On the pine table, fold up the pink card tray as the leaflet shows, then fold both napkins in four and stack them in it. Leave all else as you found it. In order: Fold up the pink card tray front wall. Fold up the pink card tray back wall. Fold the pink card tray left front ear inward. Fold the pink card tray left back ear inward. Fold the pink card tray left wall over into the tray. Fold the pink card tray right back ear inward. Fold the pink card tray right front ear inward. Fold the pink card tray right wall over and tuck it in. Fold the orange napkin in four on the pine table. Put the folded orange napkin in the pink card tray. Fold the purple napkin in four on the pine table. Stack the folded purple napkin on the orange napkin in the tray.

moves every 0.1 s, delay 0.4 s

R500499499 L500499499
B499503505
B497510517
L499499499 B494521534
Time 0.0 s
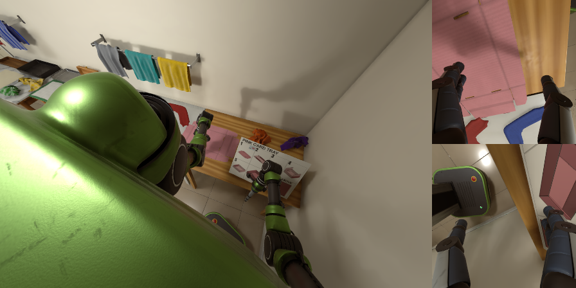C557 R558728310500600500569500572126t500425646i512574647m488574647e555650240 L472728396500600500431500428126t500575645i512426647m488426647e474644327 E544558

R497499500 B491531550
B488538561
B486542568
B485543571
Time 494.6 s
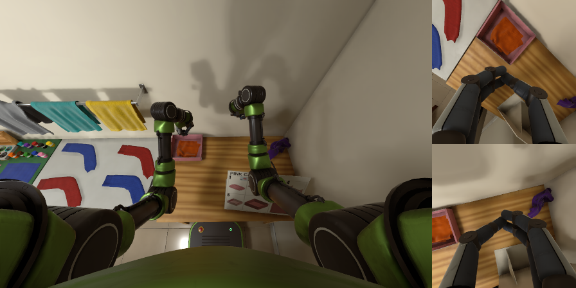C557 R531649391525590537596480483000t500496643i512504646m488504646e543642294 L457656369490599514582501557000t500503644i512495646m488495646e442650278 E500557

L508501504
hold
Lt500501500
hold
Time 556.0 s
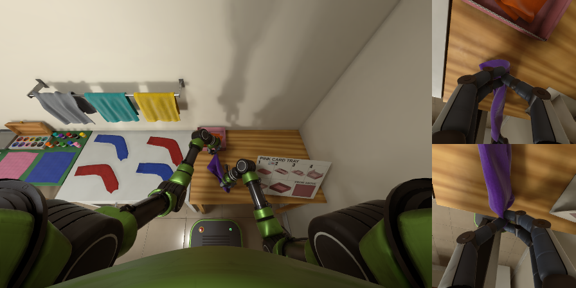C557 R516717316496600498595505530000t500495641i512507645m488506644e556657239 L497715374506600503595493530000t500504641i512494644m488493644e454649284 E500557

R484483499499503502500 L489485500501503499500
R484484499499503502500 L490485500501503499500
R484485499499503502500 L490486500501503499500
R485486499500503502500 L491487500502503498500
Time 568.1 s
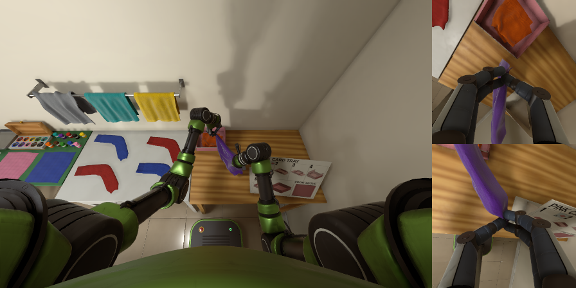C557 R533681336514593534594476525000t500495641i512507645m488506644e555657242 L498681388504599509582491557000t500504641i512494644m488494644e457645291 E500557

R490509492497497503500 L490509492499500501500
R490510491497497503500 L489509492498500501500
R489510491497497503500 L488510492
R489511491497498503500 L488511491
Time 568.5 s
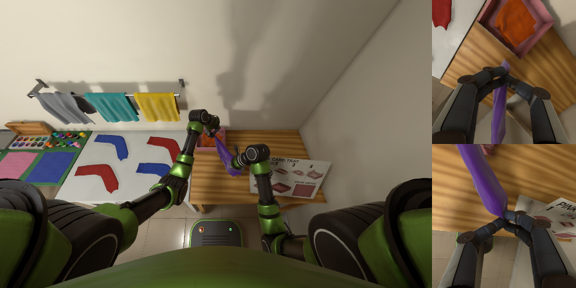C557 R531684334512594532594479528000t500495641i512507645m488506644e555657241 L495684386503600508582492557000t500504641i512494644m488494644e456646289 E500557

R488511491496498503500 L488511491498500501500
R488512491496497503500 L488511491
R488512491496497503500 L487511491498500501500
R487513490496497503500 L487513490498500501500
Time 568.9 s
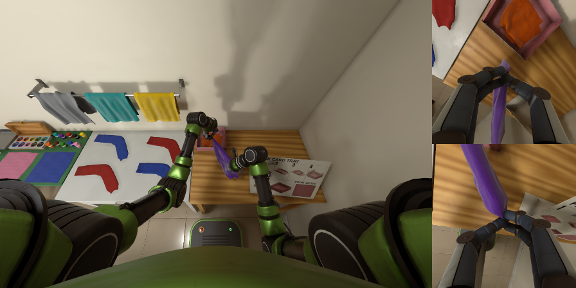C557 R528687332508595529594482531000t500495641i512507645m488506644e556657240 L492687384503600507582494557000t500504641i512494644m488494644e455647288 E500557

R487513490495497503500 L486513490498500501500
R487513489495497503500 L486513490498500501500
R487513490495497504500 L486513490498500501500
R486514489495497504500 L486514489498500501500
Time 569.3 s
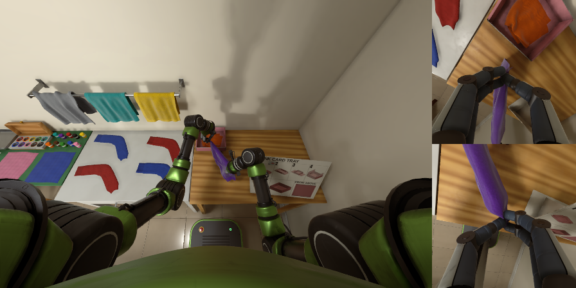C557 R523692329504597524593488534000t500495641i512507645m488506644e556657240 L487691381502600504582496557000t500504641i512494644m488494644e453648285 E500557

R486514489495497503500 L486514489497500501500
R485514489495497503500 L485514489
R485514489496497502500 L485514489498500501500
R485514489496497502500 L485514488
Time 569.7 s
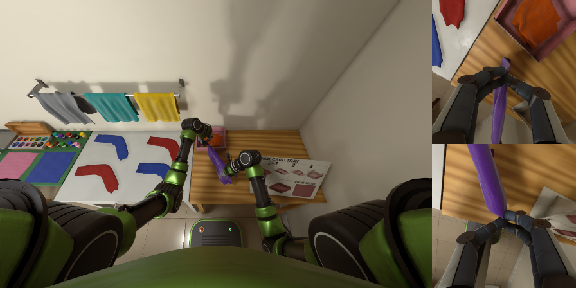C557 R519696326500598519592493538000t500495641i512507645m488506644e556657240 L483696378501600502582498557000t500504641i512494644m488494644e451650282 E500557

R485514489497496502500 L485514488499500502500
R485514488497496502500 L485513489499500502500
R486513489497497502500 L485514489499500502500
R485513488497497501500 L485514489
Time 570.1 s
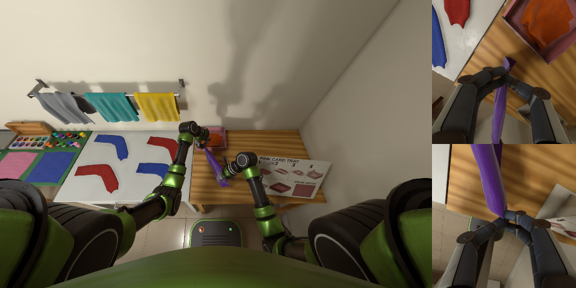C557 R514701323497599514591497541000t500495641i512507645m488506644e556657240 L478701375500600500582500557000t500504641i512494644m488494644e450651280 E500557

R485513489497497501500 L485513489499500502500
R485513489497497501500 L485512489
R485513489497497501500 L485512488499500502500
R486512489497497501500 L485512488
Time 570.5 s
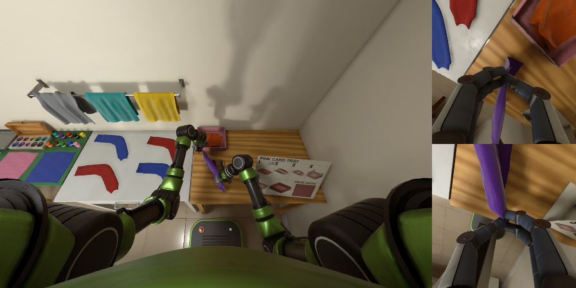C557 R510705320495599511590500544000t500495641i512507645m488506644e557657240 L474705372498600499582502557000t500504641i512494644m488494644e449652277 E500557

R486512488497497501500 L485512489499500501500
R486511489 L485511489
R486511489498498501500 L485511489
R486510489 L486510489
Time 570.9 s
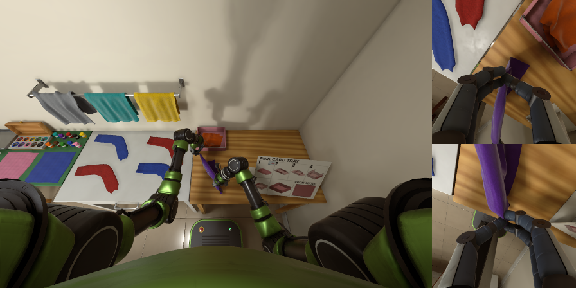C557 R505709316493600507588503548000t500495641i512507645m488506644e557657241 L469709368496600498582505557000t500504641i512494644m488494644e447653273 E500557

R486510489499498501500 L487510490500500501500
R487509490499499501500 L487509490
R488509490499498501500 L487509490
R488508491 L488508490
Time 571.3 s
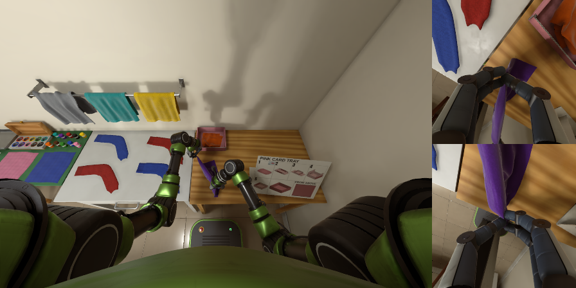C557 R500713313493600504587504550000t500495641i512507645m488506644e557657241 L464713365496600497582505557000t500504641i512494644m488494644e446654271 E500557

R488507491499498501500 L488508491
R489507491 L489507491
R489507492498499500500 L490506491499500501500
R490506492 L490506492
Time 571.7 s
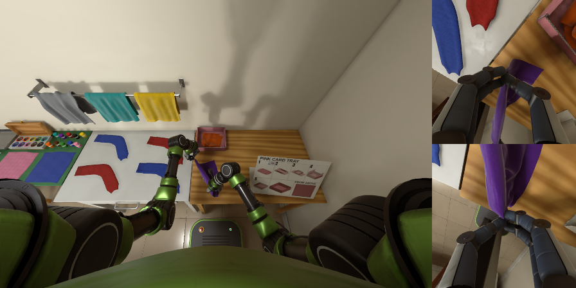C557 R496716310492600503586506551000t500495641i512507645m488506644e557657241 L460716362495600497582506557000t500504641i512494644m488494644e445655268 E500557

R491505493499499500500 L491505493
R493505493 L492505494
R495503495 L495503495
hold
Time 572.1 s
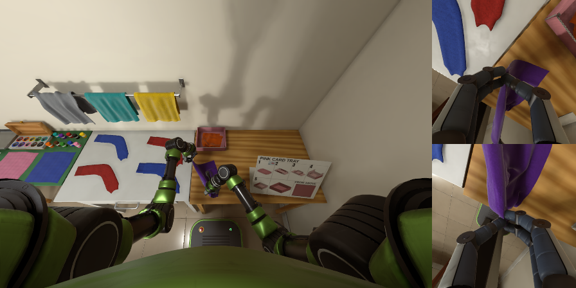C557 R493719308492600501585506552000t500495641i512507645m488506644e557657242 L457718360494600496582507557000t500504641i512494644m488494644e445655266 E500557

hold
hold
hold
hold
